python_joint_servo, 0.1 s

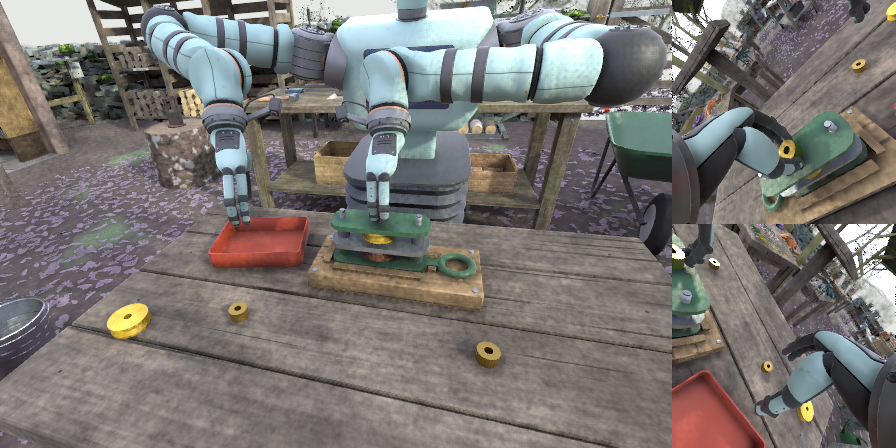R joints 97 80 -88 119 85 -56 63, 520 -202 143, 0 0 -100, 92 39 0, 72, tips 12 -3 104, 18 81 105, 3 82 105. L joints 92 34 -73 113 94 -122 145, 469 -3 125, -1 0 -100, -99 -13 1, 24, tips 13 -20 105, 18 -57 105, 3 -57 104. Torso joints 211. Base. Camera 932 79 377, -82 -27 -50, -28 96 -7
right.servo_j([1.686, 1.392, -1.532, 2.070, 1.478, -0.972, 1.104])
right.gripper.move(0.072)
right.move_thumb(0.012, -0.003, 0.104)
right.move_index(0.018, 0.081, 0.105)
right.move_middle(0.003, 0.082, 0.105)
left.servo_j([1.614, 0.594, -1.278, 1.977, 1.642, -2.133, 2.536])
left.gripper.move(0.024)
left.move_thumb(0.013, -0.020, 0.105)
left.move_index(0.018, -0.057, 0.105)
left.move_middle(0.003, -0.057, 0.104)
torso.move(0.211)
base.move(0.000, 0.000, 0.000)

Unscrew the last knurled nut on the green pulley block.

right.servo_j([1.686, 1.394, -1.532, 2.072, 1.478, -0.972, 1.104])
right.move_thumb(0.013, -0.003, 0.104)
right.move_index(0.018, 0.082, 0.105)
right.move_middle(0.004, 0.082, 0.105)
left.servo_j([1.444, 0.671, -1.123, 2.048, 1.424, -1.873, 1.926])
left.gripper.move(0.029)
left.move_thumb(0.012, -0.017, 0.105)
left.move_index(0.018, -0.060, 0.105)
left.move_middle(0.003, -0.060, 0.104)
